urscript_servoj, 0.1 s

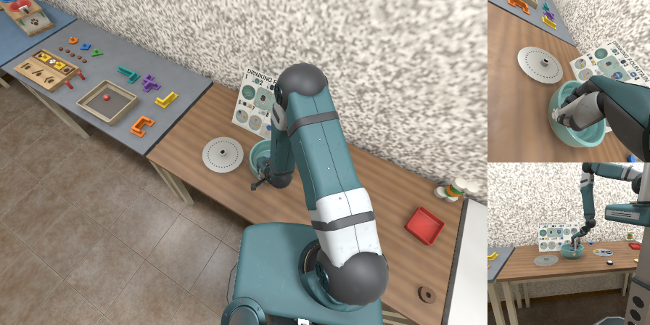R joints -22 64 126 -48 2, 432 171 125, 0 2 -100, 93 36 1, 9, tips 15 31 124, 21 57 126, 3 53 125. Torso joints 910. Base. Camera 4 182 1022, 46 7 -88, 15 -99 0
servoj([-0.3913, 1.1183, 2.2063, -0.8346, 0.0332])
rq_move(231)
set_thumb([0.015, 0.031, 0.124])
set_index([0.021, 0.057, 0.126])
set_middle([0.003, 0.053, 0.125])
set_torso([0.910])
set_base([0.000, 0.000, 0.0000])

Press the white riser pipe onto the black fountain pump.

servoj([-0.3009, 1.1115, 2.0884, -0.7108, 0.0446])
rq_move(255)
set_thumb([0.017, 0.045, 0.120])
set_index([0.020, 0.046, 0.122])
set_middle([0.004, 0.050, 0.124])
